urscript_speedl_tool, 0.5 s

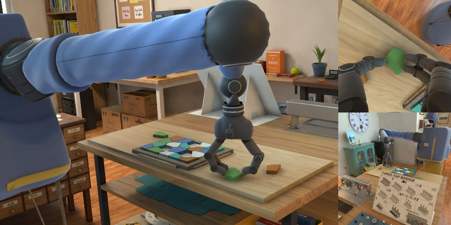R 162 471 1184, -1 100 1, -94 -1 34, 42, tips 0 -33 159, 15 31 161, -15 31 161. Camera 1341, -1 23 97, 100 6 0

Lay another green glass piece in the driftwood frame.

speedl(in_tool([-0.065, 0.053, -0.070, -0.01, 0.02, -0.80]), a=5)
rq_move(211)
set_thumb([0.000, 0.000, 0.000])
set_index([0.000, 0.000, 0.000])
set_middle([0.000, 0.000, 0.000])
